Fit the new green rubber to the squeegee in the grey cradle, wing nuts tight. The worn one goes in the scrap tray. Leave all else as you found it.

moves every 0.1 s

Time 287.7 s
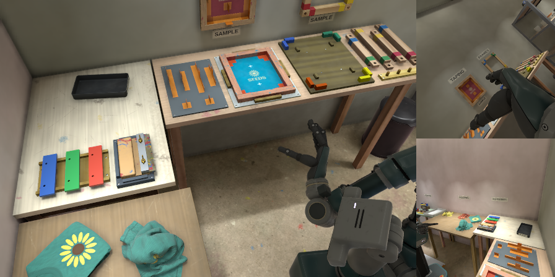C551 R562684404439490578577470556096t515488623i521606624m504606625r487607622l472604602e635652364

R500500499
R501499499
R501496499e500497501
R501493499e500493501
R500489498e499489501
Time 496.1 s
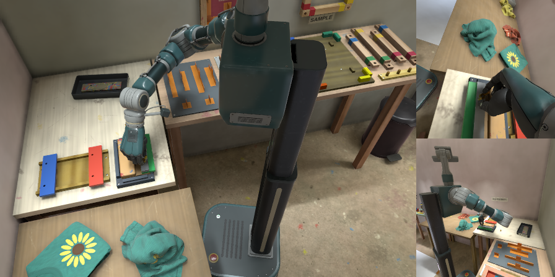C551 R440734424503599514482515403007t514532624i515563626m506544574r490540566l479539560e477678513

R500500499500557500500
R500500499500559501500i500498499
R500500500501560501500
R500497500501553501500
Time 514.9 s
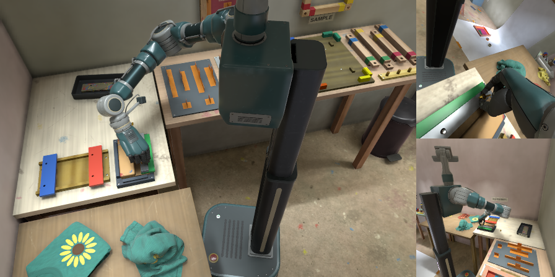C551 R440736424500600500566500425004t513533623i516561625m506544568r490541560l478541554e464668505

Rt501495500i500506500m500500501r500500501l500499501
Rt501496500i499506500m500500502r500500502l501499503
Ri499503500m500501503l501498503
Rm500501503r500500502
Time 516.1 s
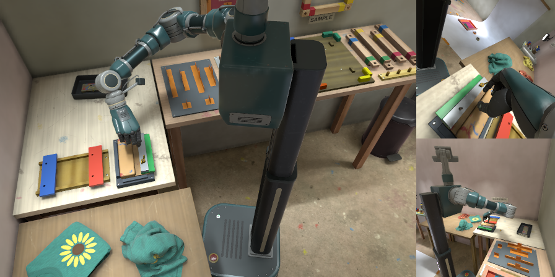C551 R432725439501600496548496412013t515527625i515567625m507544574r490540566l478539559e470662517

R476501544497520498500
R476501544497520499500
R477501545497519499500e519494519
R477504545497518499500
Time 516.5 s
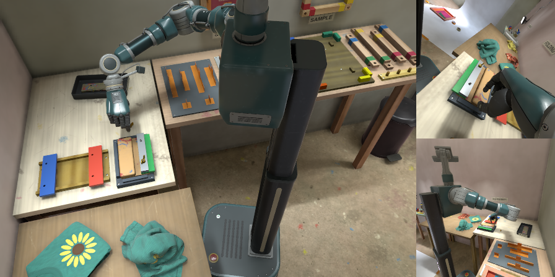C551 R424726455501600491525491404013t515527625i515567625m507544574r490540566l478539559e479661525

R477510545497516499500
R481521540498509499500
R486530533499501500500
R493530521500497500500
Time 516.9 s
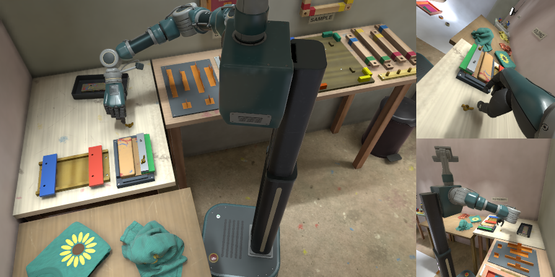C551 R416733472502599488511488401013t515527625i515567625m507544574r490540566l478539559e481664526

R497523512500496500500
R500512505501497500500
R501504501
hold
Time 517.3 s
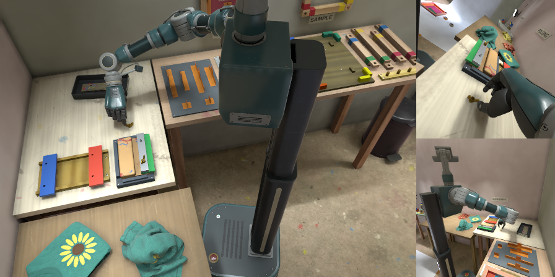C551 R415740476502599488515488402013t515527625i515567625m507544574r490540566l478539559e480666523

hold
R500507499t500501500i500498500
R500514499t501507499i501494499m500500499
R501518499t500503500i500498500m499500500e496506492
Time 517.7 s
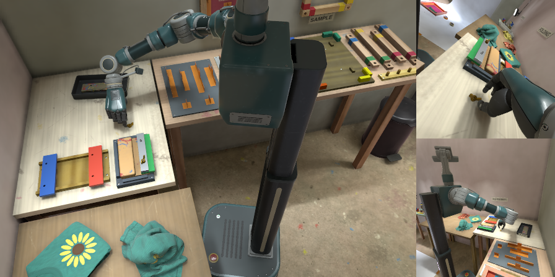C551 R415744476502599488515488402008t515531624i516563625m507544574r490540566l478539559e479668522

R501516499500500501500t500505499i500496499
R501510499t500511497i501490497m500500498r500500498l500500498
Rt500502500i500499500m500499500r500500501l501500500
Rt501506499i501495499m500500499r500500499l501500499
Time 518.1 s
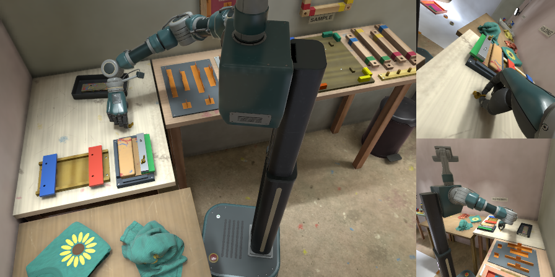C551 R415747476502599488515488402000t515537623i516558624m506543573r490540565l479539559e479669520

Rt500493502i499506502m500500502r500500501l500500501
Rt499498501i499502501m500500501l500500501
Rt499501501i499500501r500500501
hold
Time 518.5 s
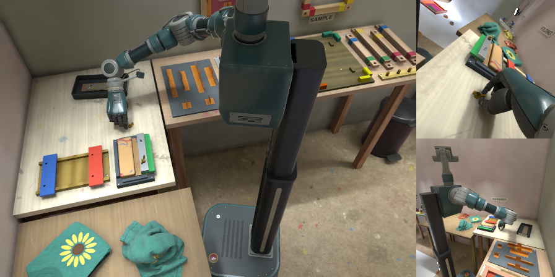C551 R415747476502599488515488402001t515536624i516560625m506543574r490540566l479539560e479669520

Rt500505500i500496500
Rt500505500i500496500
Rt500505500i500496500
Rt500503500i500496500
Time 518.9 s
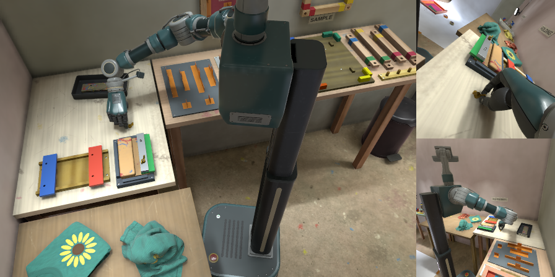C551 R415747476502599488515488402000t515540625i516557626m506543574r490540566l479539560e479669520

R501500499t501507497i501493497m500500499r500500499l500500499
Rt502515494i503486494m500500497r500500497l501500497
Rt503522490i504480490
Rt502520491i503481491m500500497r500500497l501501497
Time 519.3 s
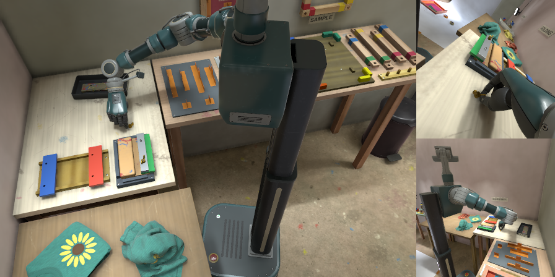C551 R415747476502599488515488402000t515542624i517555625m506544572r490540563l479539557e479669520

Rm500500497r500500497l501500497
Rm500500497l501500498
Rt504518492i496482491m500500497r500500497l500500498
Rt506513495i495488494m500500497l500500498
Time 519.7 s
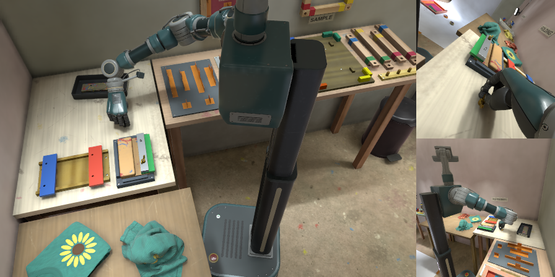C551 R415747476502599488515488402000t509553619i523546622m506544568r490540561l479539555e479669520

R501498499
R501493499t510508497i500490495m500500497r500501498l500501498
R501488499
R501486499
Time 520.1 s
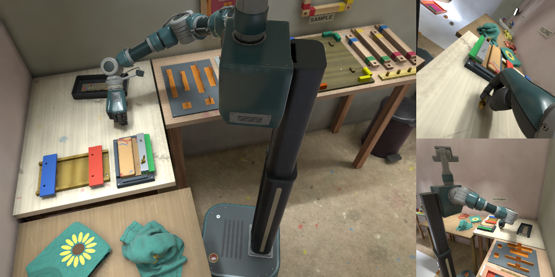C551 R415744476501599488515488402000t505550619i518545621m506545566r490541558l479540552e479668521

R501487499t512511496m500500497r500501498l500501499
R501491499
hold
Rr499502499l500501499
hold
R501501499
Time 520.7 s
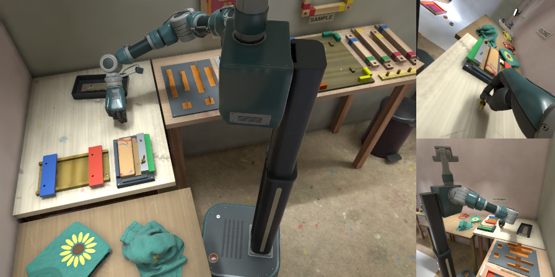C551 R415742476502599488515488402000t505551619i518545621m506545564r490542556l478542551e480667523

R501504499
R501508499
R501510499
R501509499
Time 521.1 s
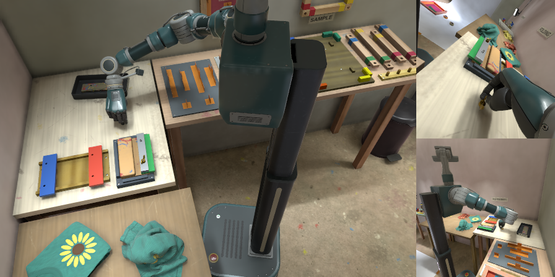C551 R415745476502599488515488402000t505551619i518545621m506545564r490543556l478542550e479668521

R501507498
R501505499
R501503499
hold
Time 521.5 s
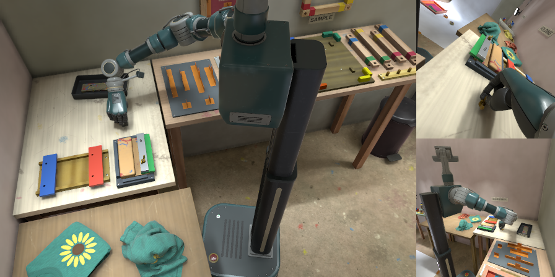C551 R415747476502599488515488402000t505551619i518545621m506545564r490543556l478542550e479670520

hold
hold
Rt512508498i501494497r500500501l500500501
Rt510497502i499503501m500500502r500499502l501499504
Rt508486504i497513503m500499507r500498505l501497507
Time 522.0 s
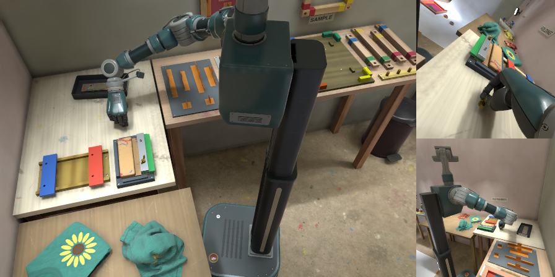C551 R415747476502599488515488402000t505549620i518546622m506545565r490542557l478541553e479670520

Rt508482505i497516504m500498509r500498508l501498507
Rt510481505i497518504m500499507
Rt508488502r500499505l501499502
Rt503497501i499503501m500500502r500500502l500500501
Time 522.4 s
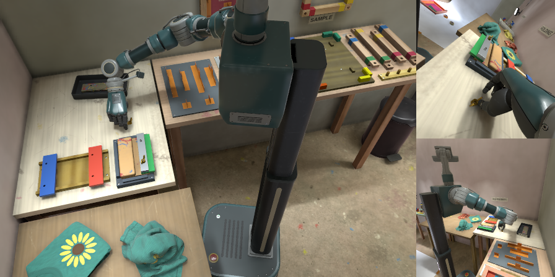C551 R415747476502599488515488402009t515530624i515564626m506544573r490540565l479539559e479670520

Rt501501500i500499500m500500501
Rl500500501
hold
hold
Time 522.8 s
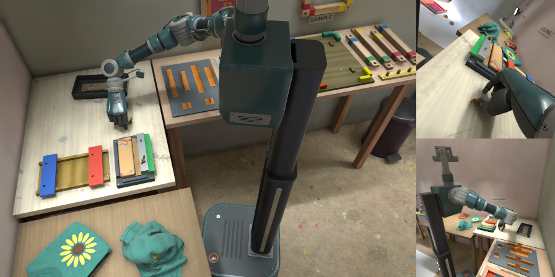C551 R415747476502599488515488402006t515532624i515562626m506544574r490541566l478539560e479670520

R501500499500493500500
R502500500500487500500
R501499500500483500500
R501499501501482500500e481497484
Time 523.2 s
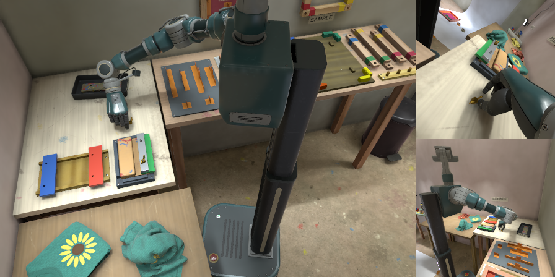C551 R415747476504599488533488406006t515532624i515562626m506544574r490541566l478539560e475670517

R502500501501481500500
R502499501500481500500
R503500500500481500500
R502500500500481500500
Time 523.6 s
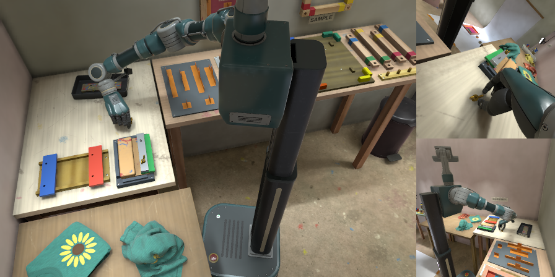C551 R416747477506599489553487416006t515532624i515562625m506544574r490541566l478539560e468669511

R502500500501480500500
R502500501501481500500
R502500501501481500500t499499500
R502500501500481500500
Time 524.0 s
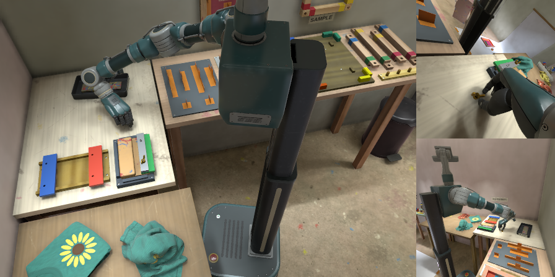C551 R416747478509599492576488436005t515533624i515562626m506544574r490541566l478539560e463668504

R502500500500482500500t499498501
R502500500500485500500
R502500500501491500500t499497501
hold
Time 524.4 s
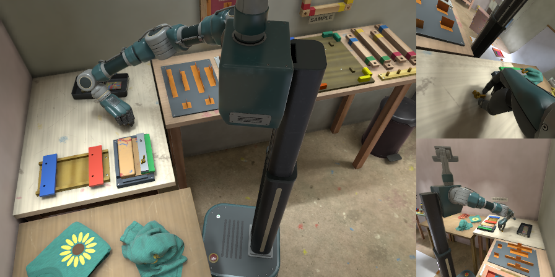C551 R416747479511599494586488451004t515534624i515562626m506544574r490541566l478539560e460668499

Rt499496500
hold
Rt500501500i501497500
Rt500503500i500495500
Ri500495500
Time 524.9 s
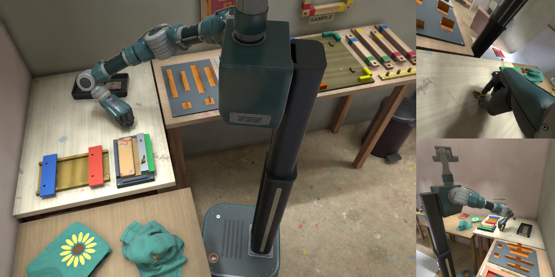C551 R416747479511599494586488451002t515534624i516559626m506544574r490541566l478539560e460668498

Rt500504500i500495500
Rt500504500i501494500
Ri501494500
Rt500504500
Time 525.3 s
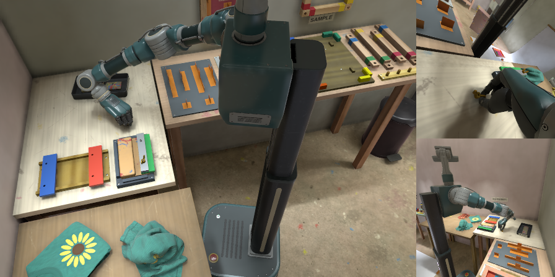C551 R416747479511599494586488451000t515537624i516554626m506544574r490541566l478539560e460668499

Rt500501500
Rt501505498i501493497m500500499r500500499l501500499
Rt501509497i502489496m500500497r500500497l501500497
Rt502511496i502489496
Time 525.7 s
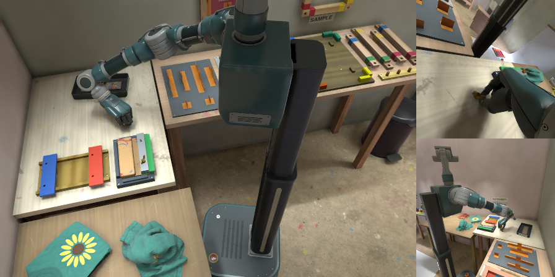C551 R416747479511599494586488451000t515537624i517552625m506544572r490541564l479539558e460668499

Rm500500497r500500497l501500497
Rm500500497r500500497l501501497
Rt501510497m500500497
Rm500500497r500500497l500500498
Rm500500497r500501497l500500498
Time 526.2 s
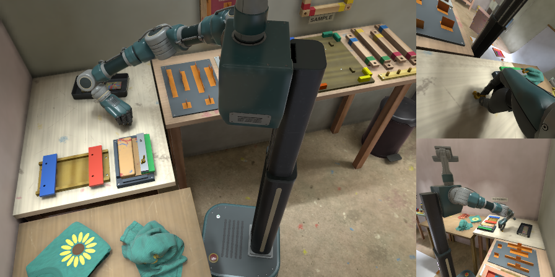C551 R417747479511599494586488451000t515538624i517552626m506544568r490540560l479540554e460668499

hold
R501496499m500500497r500501498l500501498
R502490499e499493505
R502489499e499492506
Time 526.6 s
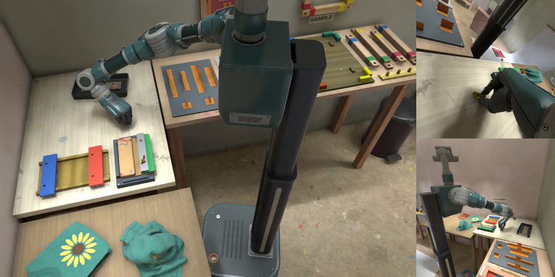C551 R417745479511599494586488450000t515538624i517552626m506544565r490541557l478541552e460667500

R501493499t502511497m500501498r500501499l500501499
R501497498
hold
Rt502510496r499501499
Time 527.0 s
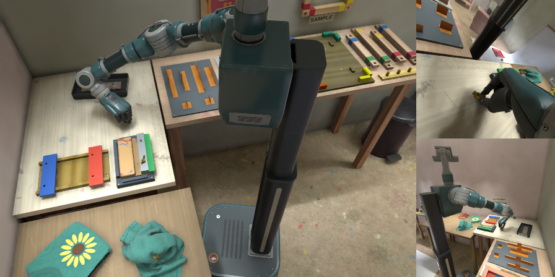C551 R417744478511599494586488451000t515539624i517552626m506545563r490542557l478541551e460665501

R502495499
R502486497
R503474494
R504462490
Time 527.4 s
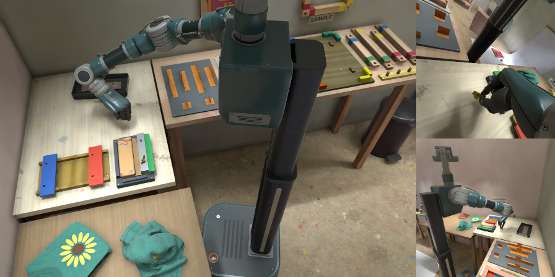C551 R417737477511599494586488450000t515538624i517552626m506545563r489543556l478541551e461663504

R509462481
R516471468499501500500
R523485457e504499507
R525494452500501500500e502502502
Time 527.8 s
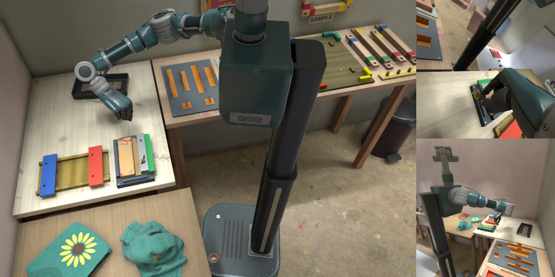C551 R423727464510599494586488450000t515538624i517552626m506545563r489543556l478541551e463660510

R525499453500501500500e500506497
R524501455e500508495
R521500462499501500500
R516500471
